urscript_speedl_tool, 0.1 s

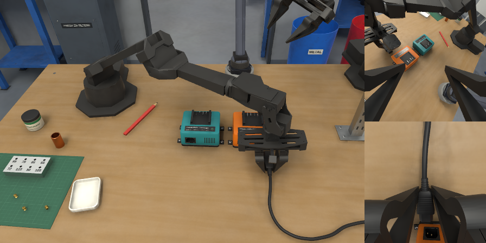R 175 593 473, 6 100 -2, -99 7 10, 20. L 226 354 716, -64 73 -23, -53 -21 82, 66. Camera 617, -5 67 74, 100 7 0

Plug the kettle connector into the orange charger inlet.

speedl(in_tool([-0.038, 0.027, 0.052, -0.16, -0.08, -0.02]), a=5) # right
rq_move(216) # right
speedl(in_tool([0.000, 0.000, 0.000, 0.00, 0.00, 0.00]), a=5) # left
rq_move(0) # left
